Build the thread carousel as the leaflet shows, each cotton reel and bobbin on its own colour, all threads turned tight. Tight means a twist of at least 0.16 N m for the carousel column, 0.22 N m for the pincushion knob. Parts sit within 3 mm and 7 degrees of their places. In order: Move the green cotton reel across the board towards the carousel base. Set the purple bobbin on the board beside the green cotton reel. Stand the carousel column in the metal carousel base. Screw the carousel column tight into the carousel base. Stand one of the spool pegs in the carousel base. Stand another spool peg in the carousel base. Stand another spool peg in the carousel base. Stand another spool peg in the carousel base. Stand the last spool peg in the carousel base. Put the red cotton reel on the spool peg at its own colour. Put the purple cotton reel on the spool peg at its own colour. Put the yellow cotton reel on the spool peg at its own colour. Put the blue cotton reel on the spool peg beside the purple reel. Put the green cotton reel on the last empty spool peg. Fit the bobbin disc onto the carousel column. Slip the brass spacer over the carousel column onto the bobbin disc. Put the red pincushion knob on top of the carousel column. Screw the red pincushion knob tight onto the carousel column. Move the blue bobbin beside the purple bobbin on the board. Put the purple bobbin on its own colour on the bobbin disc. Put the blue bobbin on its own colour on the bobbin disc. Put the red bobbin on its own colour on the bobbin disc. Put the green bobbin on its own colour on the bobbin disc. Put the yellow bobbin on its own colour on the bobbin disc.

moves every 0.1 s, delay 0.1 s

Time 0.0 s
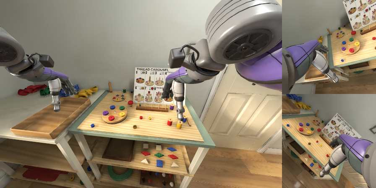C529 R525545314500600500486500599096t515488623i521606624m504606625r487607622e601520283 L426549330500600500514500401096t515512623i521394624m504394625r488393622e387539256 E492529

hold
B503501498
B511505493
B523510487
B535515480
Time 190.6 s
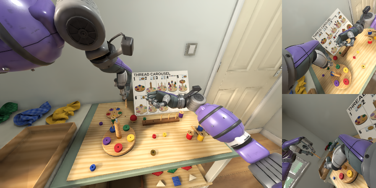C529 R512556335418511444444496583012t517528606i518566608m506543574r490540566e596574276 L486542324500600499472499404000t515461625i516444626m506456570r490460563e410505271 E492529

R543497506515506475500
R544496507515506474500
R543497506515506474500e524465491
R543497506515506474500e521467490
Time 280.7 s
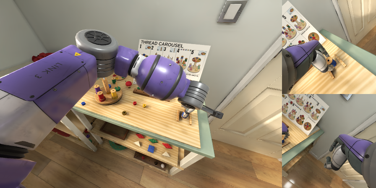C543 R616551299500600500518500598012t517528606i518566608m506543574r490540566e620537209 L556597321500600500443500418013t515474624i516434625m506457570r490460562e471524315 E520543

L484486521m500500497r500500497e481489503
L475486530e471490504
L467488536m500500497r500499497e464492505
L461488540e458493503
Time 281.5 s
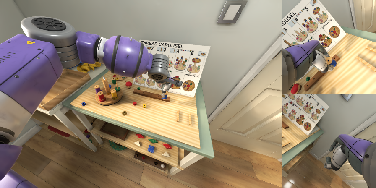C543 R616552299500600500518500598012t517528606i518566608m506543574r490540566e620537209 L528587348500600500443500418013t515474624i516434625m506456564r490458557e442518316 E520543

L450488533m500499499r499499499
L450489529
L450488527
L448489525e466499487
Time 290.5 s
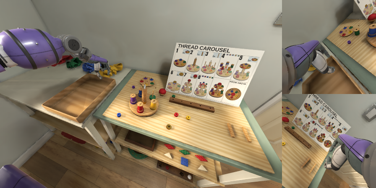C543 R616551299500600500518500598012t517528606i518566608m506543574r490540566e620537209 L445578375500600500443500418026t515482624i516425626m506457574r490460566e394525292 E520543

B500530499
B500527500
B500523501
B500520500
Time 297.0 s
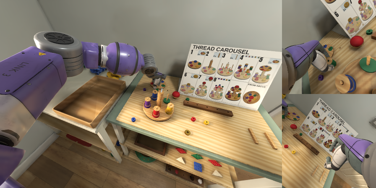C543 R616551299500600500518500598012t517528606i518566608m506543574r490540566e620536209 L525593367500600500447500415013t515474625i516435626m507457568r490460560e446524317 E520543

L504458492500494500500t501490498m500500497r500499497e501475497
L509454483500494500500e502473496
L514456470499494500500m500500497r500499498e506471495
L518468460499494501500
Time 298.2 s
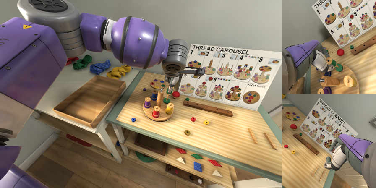C543 R616551299500600500518500598012t517528606i518566608m506543574r490540566e620537209 L537577342500600500466500406014t516474625i516435626m507456563r490457556e454511315 E520543

hold
L500501501499500501500
hold
L500503501e503497499
L500505500e502500500
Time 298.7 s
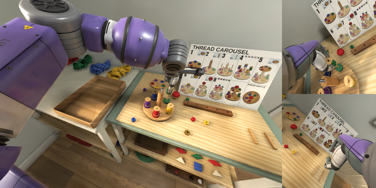C543 R616551299500600500518500598012t517528606i518566608m506543574r490540566e620537209 L537577342499600499466499406014t516474625i516435626m507456563r490457556e455510314 E520543

Le501500500
hold
L500500500
hold
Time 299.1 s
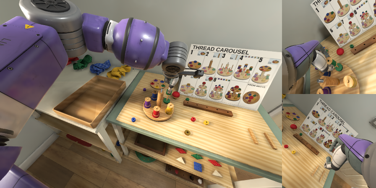C543 R616551299500600500518500598012t517528606i518566608m506543574r490540566e620537209 L537578342499600500466499406014t516474625i516435626m507456563r490457556e455510314 E520543

hold
L500502500
L500504500
L500507500
L500509500
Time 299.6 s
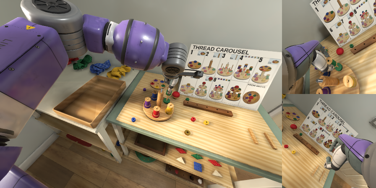C543 R616551299500600500518500598012t517528606i518566608m506543574r490540566e620537209 L537580342499600499466499406014t516474625i516435626m507456563r490457556e455511315 E520543

L500514500
L500518500
L500519500
L500518500501500500500
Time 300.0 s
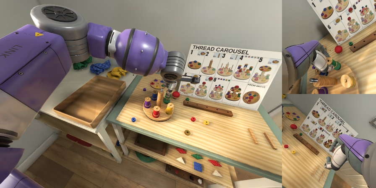C543 R616551299500600500518500598012t517528606i518566608m506543574r490540566e620537209 L537587342499600499466499406014t516474625i516435626m507456563r490457556e456515316 E520543

L500513500
L500508499
L500504500
hold
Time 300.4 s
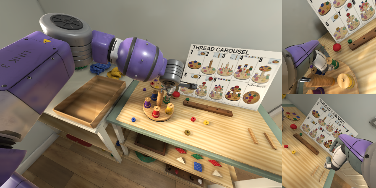C543 R616551299500600500518500598012t517528606i518566608m506543574r490540566e620537209 L537591342499600500466500406014t516474625i516435626m507456563r490457556e457518316 E520543

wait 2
Lt501495499i500505499
Lt500499500i500500501
Lt500501500i500499500
Lt500502500i500499500
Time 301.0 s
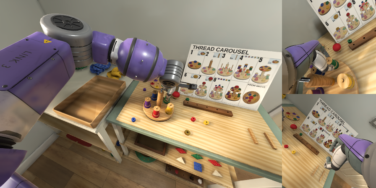C543 R616551299500600500518500598012t517528606i518566608m506543574r490540566e620537209 L537591342499600500466500406015t516475625i516434627m507456563r490457556e457518316 E520543

Lt500502500i500498499
Lt500503500i500497500
Lt500507500i500491500m500501504r500501504
Lt500505500i500492500m500500506r500502506
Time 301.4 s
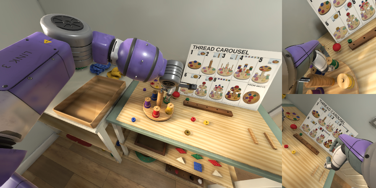C543 R616551299500600500518500598012t517528606i518566608m506543574r490540566e620537209 L537591342499600500466500406022t516479625i516429626m507456564r490458557e457518316 E520543

Lm500500507r500502507
Lm500500506r500501505
Lm500500505r500500504
hold
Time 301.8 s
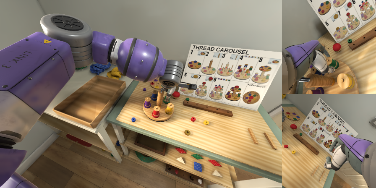C543 R616551299500600500518500598012t517528606i518566608m506543574r490540566e620537209 L537591342499600500466500406027t515482625i516424626m507456572r490460564e457518316 E520543

L500497500i499501500
L500494500
L500488500e498489498
L500480499
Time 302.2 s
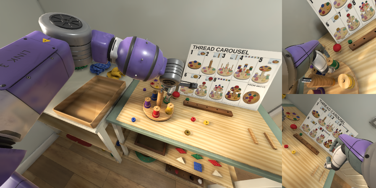C543 R616552299500600500518500598012t517528606i518566608m506543574r490540566e620537209 L537588342499600500466500406027t515482625i515425626m507456574r490459565e456516316 E520543

L500476499
L500476500
L500480501
L500488500
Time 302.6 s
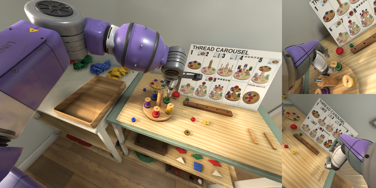C543 R616552299500600500518500598012t517528606i518566608m506543574r490540566e620537209 L537579342499600500466500406027t515482625i515425626m507456574r490459565e455511315 E520543

L500494500
L500497500
L500499500
hold
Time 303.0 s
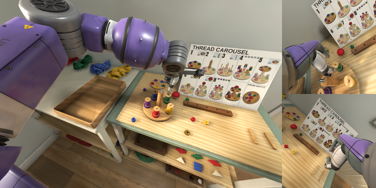C543 R616552299500600500518500598012t517528606i518566608m506543574r490540566e620537209 L537577342499600500466500406027t515482625i515425626m507456574r490459565e455510315 E520543

hold
Li501498500m499500501
Lt499507501i501491501m499499511
Lt499517501i503481501m498487534
Lt500525499i506476499m499457547
Lt500522497i506481497m500443536
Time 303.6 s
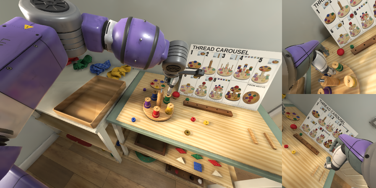C543 R616552299500600500518500598012t517528606i518566608m506543574r490540566e620537209 L537577342499600500466500406061t515499626i518405627m504441611r490459565e455510315 E520543

Li505489497m502458515
Lm502477501
Li502498500m501491499
hold
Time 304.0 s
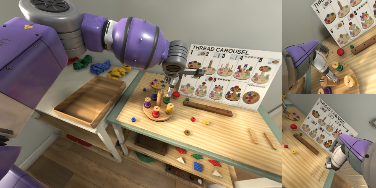C543 R616552299500600500518500598012t517528606i518566608m506543574r490540566e620537209 L537577342499600500466500406096t515512623i523394624m506395625r490459565e455510315 E520543

hold
hold
L503501504500499500500t500496501i500504501m500501500
L508502509500497500500m500504500
L513504516500494500500
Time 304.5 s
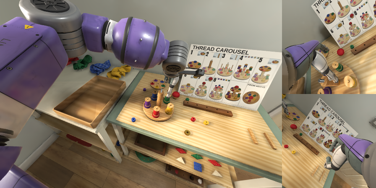C543 R616552299500600500518500598012t517528606i518566608m506543574r490540566e620537209 L538577343499600500467500406096t515510623i524397625m506395625r490459565e457511315 E520543

L516506524500492500500e524507499
L518509536500492500500e531510498
L517510545500492500500
L509511551501491499500
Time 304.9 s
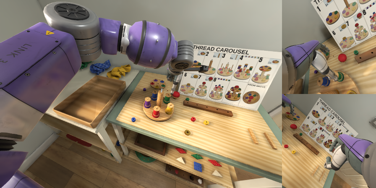C543 R616551299500600500518500598012t517528606i518566608m506543574r490540566e620536209 L544580355498600499477499403095t515508624i524398625m506398625r490459565e469516314 E520543

L498513554501491499500
L485513553501491499500
L474513548501491500500
L466514540501491500500
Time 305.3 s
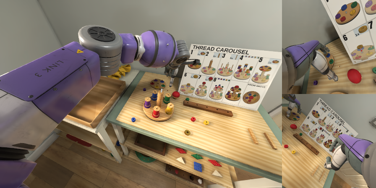C543 R616551299500600500518500598012t517528606i518566608m506543574r490540566e620537209 L542585377499600499490499401095t515508624i524398625m506398625r490459565e476526313 E520543

L463514532501491499500e493510504
L469516523501491499500
L479517513501492500500
L490515505501494500500
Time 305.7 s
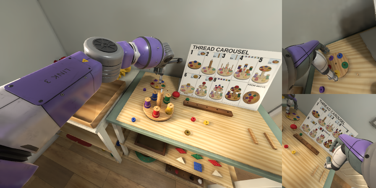C543 R616551299500600500518500598012t517528606i518566608m506543574r490540566e620537209 L529592388500600499503499400095t515508624i524398625m506398625r490459565e475531314 E520543

L496510502501496500500
hold
hold
L501500500
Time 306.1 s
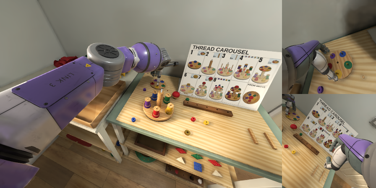C543 R616552299500600500518500598012t517528606i518566608m506543574r490540566e620537209 L527596389500600500508500400095t515508624i524398625m506398625r490459565e475532314 E520543

hold
hold
L500505500
L500510500500499500500
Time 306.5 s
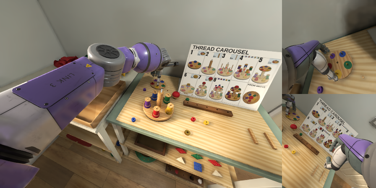C543 R616552299500600500518500598012t517528606i518566608m506543574r490540566e620537209 L528596389500600500508500400095t515508624i524398625m506398625r490459565e475533314 E520543

L500513500
L501514500
L500511500
L500506500
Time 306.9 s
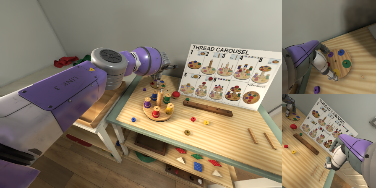C543 R616552299500600500518500598012t517528606i518566608m506543574r490540566e620537209 L528601389500600500509500400095t515508624i524398625m506398625r490459565e477536313 E520543

hold
hold
hold
Lt500493500i500506500m500505500
hold
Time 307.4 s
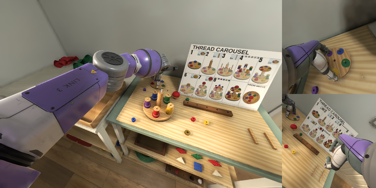C543 R616552299500600500518500598012t517528606i518566608m506543574r490540566e620537209 L528602389500600500509500400094t515508624i524398625m506398625r490459565e477536313 E520543

Lt500494500i500505500m500505500
Li500501500m500501500
Lt500494501i500503501m500502500
Lt501490501i500505501m500504500r500500497
Lt501489501i499506501m500505500
